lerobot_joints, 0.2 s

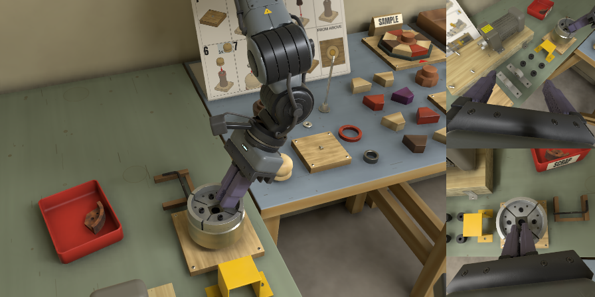R joints 87 49 -111 115 -64 -40 -12, 500 -263 102, 48 -14 -87, -28 -96 0, 8. L joints 99 39 -116 90 -26 18 -108, 611 88 214, 25 -65 -72, -96 -25 -11, 94. Torso joints 661. Base. Camera 877 140 705, -50 -55 -66, -74 67 0
{"right_j1.pos": 87.2, "right_j2.pos": 49.0, "right_j3.pos": -110.7, "right_j4.pos": 114.8, "right_j5.pos": -63.6, "right_j6.pos": -40.4, "right_j7.pos": -12.4, "right_grip.pos": 9, "left_j1.pos": 98.9, "left_j2.pos": 39.4, "left_j3.pos": -115.8, "left_j4.pos": 90.4, "left_j5.pos": -26.0, "left_j6.pos": 17.7, "left_j7.pos": -107.6, "left_grip.pos": 100, "t1.pos": 661.1, "forward.pos": 0.0, "left.pos": 0.0, "turn_left.pos": 0.0}

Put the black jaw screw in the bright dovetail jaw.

{"right_j1.pos": 89.1, "right_j2.pos": 40.5, "right_j3.pos": -113.1, "right_j4.pos": 110.8, "right_j5.pos": -74.5, "right_j6.pos": -38.2, "right_j7.pos": 13.1, "right_grip.pos": 0, "left_j1.pos": 98.9, "left_j2.pos": 39.5, "left_j3.pos": -115.8, "left_j4.pos": 90.5, "left_j5.pos": -26.0, "left_j6.pos": 17.6, "left_j7.pos": -107.6, "left_grip.pos": 100, "t1.pos": 661.3, "forward.pos": -0.1, "left.pos": 0.0, "turn_left.pos": 0.0}
